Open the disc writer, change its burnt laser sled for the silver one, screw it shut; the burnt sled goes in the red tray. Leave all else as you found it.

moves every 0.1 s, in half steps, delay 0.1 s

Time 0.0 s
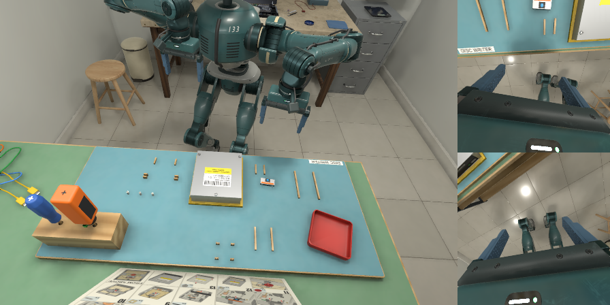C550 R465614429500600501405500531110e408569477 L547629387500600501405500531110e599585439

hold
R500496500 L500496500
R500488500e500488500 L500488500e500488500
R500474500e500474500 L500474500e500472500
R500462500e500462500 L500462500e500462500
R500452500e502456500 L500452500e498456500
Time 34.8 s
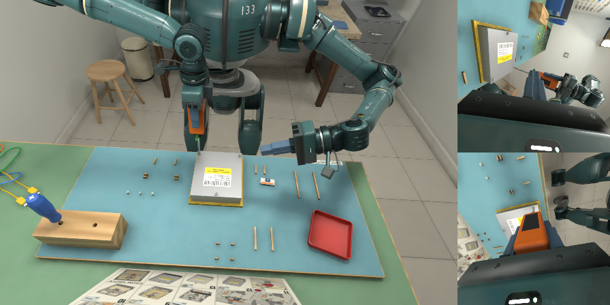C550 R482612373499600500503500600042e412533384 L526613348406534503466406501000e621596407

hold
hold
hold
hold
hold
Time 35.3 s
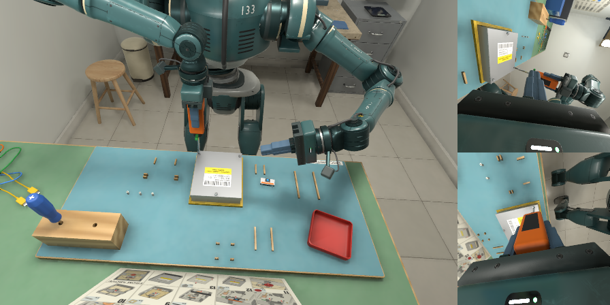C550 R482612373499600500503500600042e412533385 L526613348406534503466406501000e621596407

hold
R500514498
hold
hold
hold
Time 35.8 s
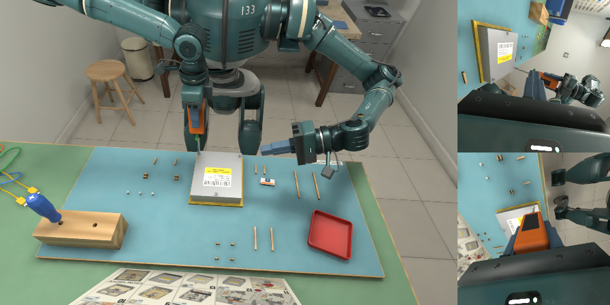C550 R482612373499600500503500600042e412533385 L526613348406534503466406501000e621596407

R498512500
hold
hold
hold
hold
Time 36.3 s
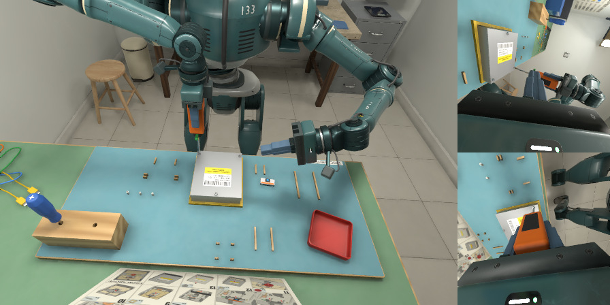C550 R482612373499600500503500600042e412533385 L526613348406534503466406501000e621596407

hold
hold
hold
hold
hold
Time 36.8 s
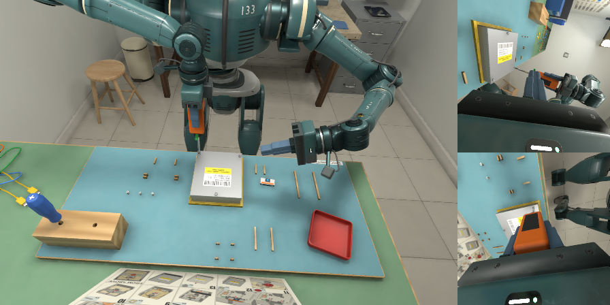C550 R482612373499600500503500600042e412533385 L526613348406534503466406501000e621596407

hold
R500512500
hold
hold
hold
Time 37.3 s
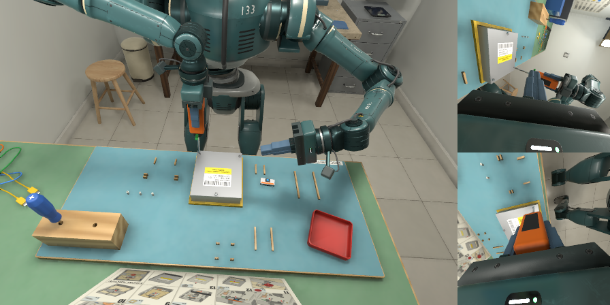C550 R482612373499600500503500600042e412533385 L526613348406534503466406501000e621596407

R498514500
hold
hold
hold
hold
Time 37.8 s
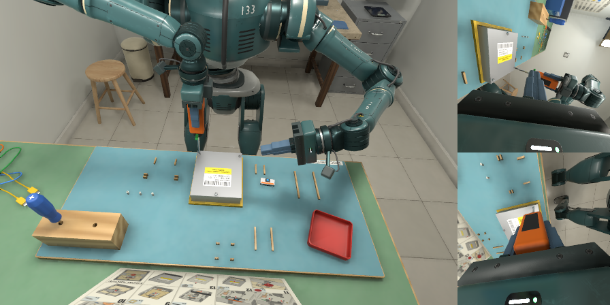C550 R482612373499600500503500600042e412533385 L526613348406534503466406501000e621596407

hold
hold
hold
hold
R498512500
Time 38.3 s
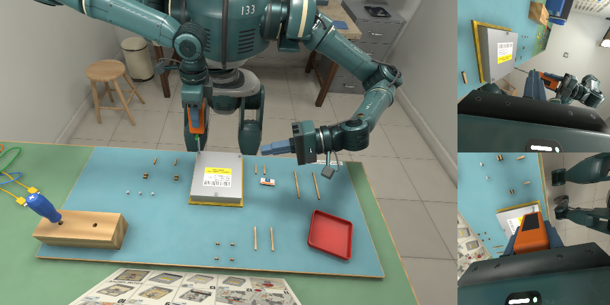C550 R482612373499600500503500600042e412533385 L526613348406534503466406501000e621596407

hold
hold
R500514500
hold
hold
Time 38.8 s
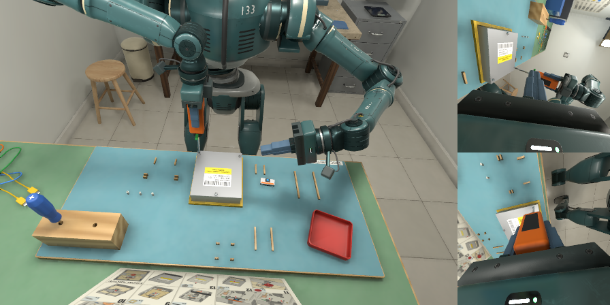C550 R482612373500600500503500600042e412533385 L526613348406534503466406501000e621596407

R498512500
hold
hold
hold
R500514500
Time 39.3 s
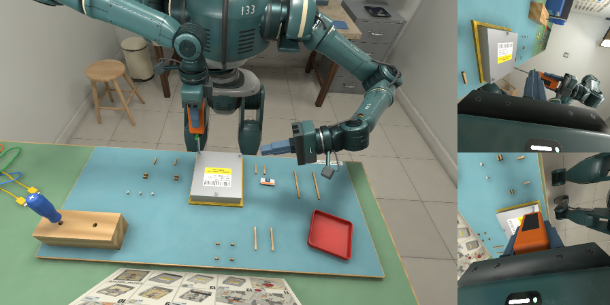C550 R482612373500600500503500600042e412533385 L526613348406534503466406501000e621596407

hold
hold
R498512500
hold
R498514500
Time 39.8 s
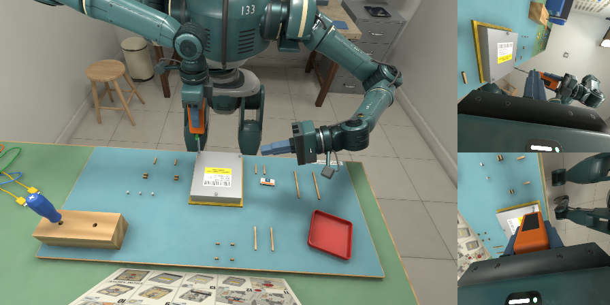C550 R482612373499600500503500600042e412533385 L526613348406534503466406501000e621596407

hold
hold
hold
hold
hold
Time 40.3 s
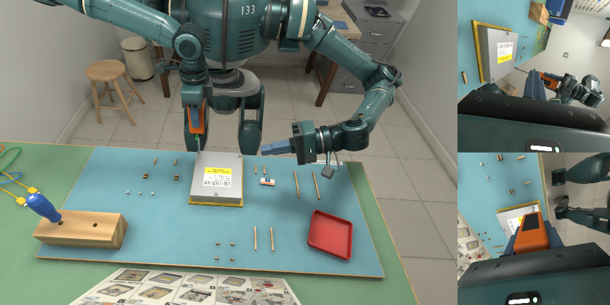C550 R482612373500600500503500600042e412533385 L526613348406534503466406501000e621596407

hold
hold
hold
hold
hold
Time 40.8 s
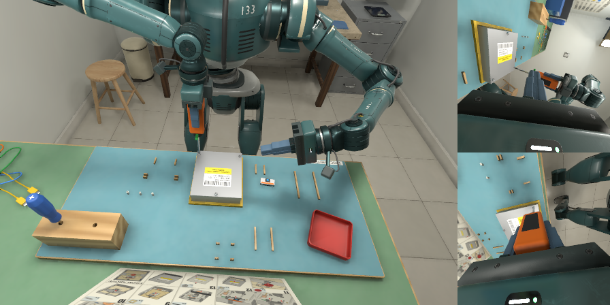C550 R482612373500600500503500600042e412533385 L526613348406534503466406501000e621596407

hold
hold
hold
hold
hold
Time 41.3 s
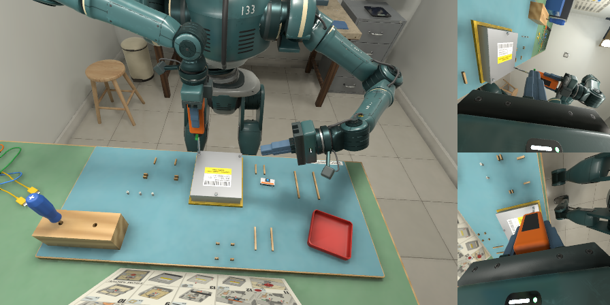C550 R482612373500600500503500600042e412533385 L526613348406534503466406501000e621596407

hold
hold
hold
hold
hold
